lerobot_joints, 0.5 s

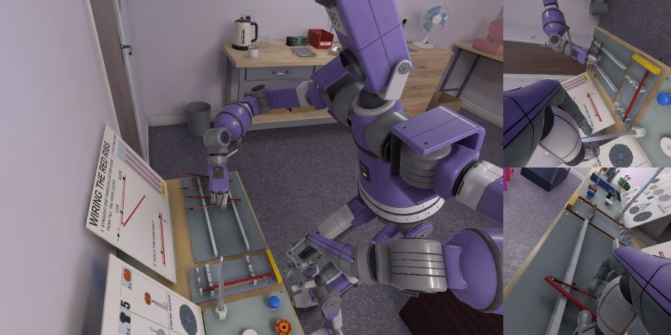R joints 83 54 -71 103 91 -54 -42, 461 -130 9, 0 0 -100, 16 99 0, 16, tips 17 25 106, 17 68 108, 6 43 74, -10 40 66. L joints 98 108 -74 131 127 -33 -104, 416 309 212, 72 1 -69, -1 100 0, 5, tips 15 -33 124, 15 -61 126, 6 -44 74, -10 -40 66. Torso joints 385. Base. Camera 611 585 710, -26 -76 -60, -96 28 7
{"right_j1.pos": 83.1, "right_j2.pos": 53.7, "right_j3.pos": -71.1, "right_j4.pos": 103.5, "right_j5.pos": 90.9, "right_j6.pos": -54.0, "right_j7.pos": -42.4, "right_grip.pos": 16, "right_thumb_x.pos": 16.9, "right_thumb_y.pos": 25.3, "right_thumb_z.pos": 106.3, "right_index_x.pos": 17.4, "right_index_y.pos": 68.2, "right_index_z.pos": 107.7, "right_middle_x.pos": 6.0, "right_middle_y.pos": 43.5, "right_middle_z.pos": 74.4, "right_ring_x.pos": -9.8, "right_ring_y.pos": 39.9, "right_ring_z.pos": 65.8, "left_j1.pos": 98.3, "left_j2.pos": 108.2, "left_j3.pos": -74.0, "left_j4.pos": 130.7, "left_j5.pos": 127.4, "left_j6.pos": -33.2, "left_j7.pos": -103.5, "left_grip.pos": 5, "left_thumb_x.pos": 14.9, "left_thumb_y.pos": -32.7, "left_thumb_z.pos": 124.5, "left_index_x.pos": 15.4, "left_index_y.pos": -61.2, "left_index_z.pos": 125.7, "left_middle_x.pos": 6.4, "left_middle_y.pos": -43.8, "left_middle_z.pos": 74.2, "left_ring_x.pos": -9.8, "left_ring_y.pos": -40.3, "left_ring_z.pos": 65.9, "t1.pos": 385.2, "forward.pos": 0.0, "left.pos": 0.0, "turn_left.pos": 0.0}

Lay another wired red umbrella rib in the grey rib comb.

{"right_j1.pos": 83.0, "right_j2.pos": 53.6, "right_j3.pos": -71.1, "right_j4.pos": 103.4, "right_j5.pos": 90.9, "right_j6.pos": -53.9, "right_j7.pos": -42.5, "right_grip.pos": 8, "right_thumb_x.pos": 17.5, "right_thumb_y.pos": 28.4, "right_thumb_z.pos": 106.1, "right_index_x.pos": 18.1, "right_index_y.pos": 60.4, "right_index_z.pos": 106.7, "right_middle_x.pos": 6.0, "right_middle_y.pos": 43.5, "right_middle_z.pos": 74.5, "right_ring_x.pos": -9.8, "right_ring_y.pos": 39.9, "right_ring_z.pos": 65.9, "left_j1.pos": 98.3, "left_j2.pos": 108.2, "left_j3.pos": -74.0, "left_j4.pos": 130.7, "left_j5.pos": 127.4, "left_j6.pos": -33.2, "left_j7.pos": -103.5, "left_grip.pos": 5, "left_thumb_x.pos": 14.9, "left_thumb_y.pos": -32.7, "left_thumb_z.pos": 124.5, "left_index_x.pos": 15.4, "left_index_y.pos": -60.4, "left_index_z.pos": 125.7, "left_middle_x.pos": 6.4, "left_middle_y.pos": -43.7, "left_middle_z.pos": 73.5, "left_ring_x.pos": -9.8, "left_ring_y.pos": -40.4, "left_ring_z.pos": 65.2, "t1.pos": 385.2, "forward.pos": 0.0, "left.pos": 0.0, "turn_left.pos": 0.0}
